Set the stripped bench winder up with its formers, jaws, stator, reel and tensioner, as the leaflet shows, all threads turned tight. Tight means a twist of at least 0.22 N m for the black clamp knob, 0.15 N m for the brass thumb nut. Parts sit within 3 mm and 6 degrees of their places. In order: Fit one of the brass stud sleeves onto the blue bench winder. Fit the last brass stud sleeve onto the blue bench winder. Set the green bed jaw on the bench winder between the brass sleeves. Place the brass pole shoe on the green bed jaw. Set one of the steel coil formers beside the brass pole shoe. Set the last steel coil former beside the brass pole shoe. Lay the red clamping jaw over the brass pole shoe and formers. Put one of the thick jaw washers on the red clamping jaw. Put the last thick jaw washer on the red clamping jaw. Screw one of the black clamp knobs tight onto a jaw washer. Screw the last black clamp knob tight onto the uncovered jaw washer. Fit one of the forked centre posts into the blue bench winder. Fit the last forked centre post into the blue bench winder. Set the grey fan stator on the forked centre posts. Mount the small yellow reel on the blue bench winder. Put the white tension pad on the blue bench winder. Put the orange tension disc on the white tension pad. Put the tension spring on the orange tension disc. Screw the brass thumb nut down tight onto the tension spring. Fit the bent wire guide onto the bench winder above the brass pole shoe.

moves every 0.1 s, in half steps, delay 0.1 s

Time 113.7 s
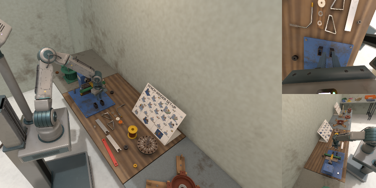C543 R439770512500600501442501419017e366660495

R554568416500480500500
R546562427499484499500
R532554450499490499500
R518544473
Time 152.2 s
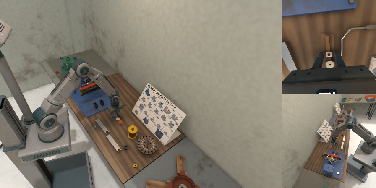C543 R472798497500600500579500562037e422668481

hold
hold
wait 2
R499476501500502500500
R494454503500504500500
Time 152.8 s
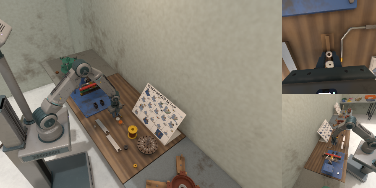C543 R472797496500600500579500562022e422668481

R475438512500516500500
R454432522500530500500
R435426532500546500500
R424420538499558501500e402452505
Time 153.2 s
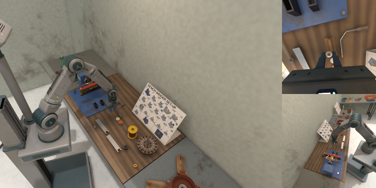C543 R465784500501600500588499548022e413660479

R417420542499566501500e397456503
R414420542500570500500e399460491
R414422542500574500500e404464481
R414424542499576501500e412468476
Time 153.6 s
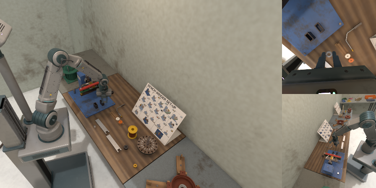C543 R447767508501600500600499501022e392650478

R411426545499574501500e420472470
R411428545500572500500e427474465
R409430545500570500500
R406436545500564500500
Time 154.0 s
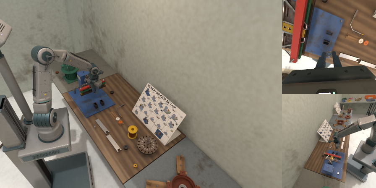C543 R428751517501600500586499449022e374643471

R400452542500554500500
R399470538501542501500
R407496529500524503500
R424518521
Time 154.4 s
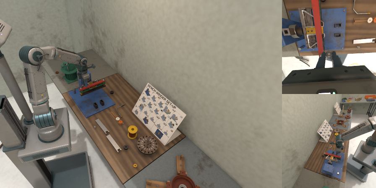C543 R407742526500600500563500422022e364640464

R455536512e476508516
R480538506
R496526501
hold
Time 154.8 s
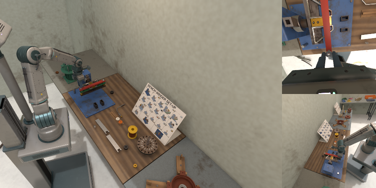C543 R398749528500600499562500422022e359641466

hold
hold
R500504500
R500510500501500499500
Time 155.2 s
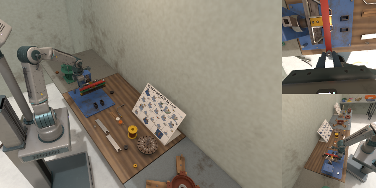C543 R398749528499600500562500422022e359642467

R499512499
R499510499
R500510500
R500510500
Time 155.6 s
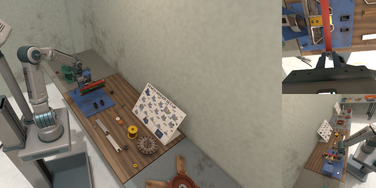C543 R398751528500600500562500422022e359642467

R500508500
hold
hold
hold
R500508500
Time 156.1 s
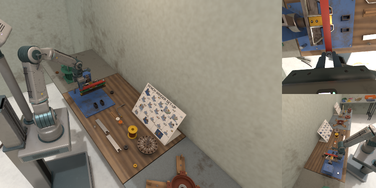C543 R398753528500600500562500422022e359643469

R501516499
R501514499
hold
hold
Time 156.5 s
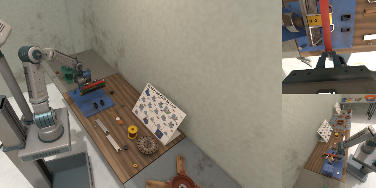C543 R398755528500600500562500422022e359643470

R500502500500500500510
hold
hold
hold
